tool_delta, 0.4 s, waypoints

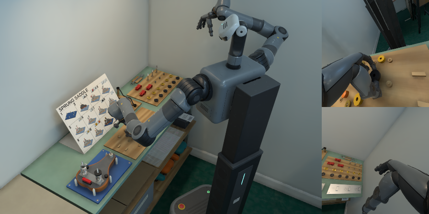R 299 787 1778, 0 100 0, -54 0 84, 96, tips 17 -13 122, 29 106 123, 6 107 125, -18 107 121. L -113 1269 1325, 0 100 -1, -100 0 -9, 16, tips 17 -23 107, 26 -68 109, 6 -44 66, -13 -41 59. Base. Camera 1287, 2 62 79, 100 -3 0

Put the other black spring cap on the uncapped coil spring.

R500500500 L534530468500499485486t501498499i500504499m500499498r500499499 B500500500
